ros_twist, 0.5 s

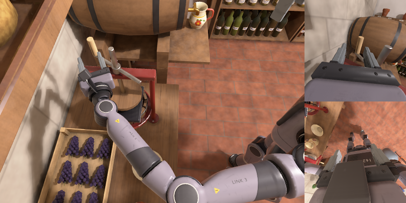R 341 7 643, 0 0 -100, 0 -100 0, 94. L 677 463 489, 94 -34 -3, -34 -94 0, 53. Camera 215 577 987, 37 -29 -88, -65 -76 -2

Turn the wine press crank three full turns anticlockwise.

right_twist: {linear: {x: 0.000, y: 0.000, z: 0.000}, angular: {x: 0.00, y: 0.00, z: 0.00}}
right_gripper: {position: 0.094}
left_twist: {linear: {x: 0.067, y: -0.033, z: -0.009}, angular: {x: 0.03, y: 0.09, z: -0.14}}
left_gripper: {position: 0.053}
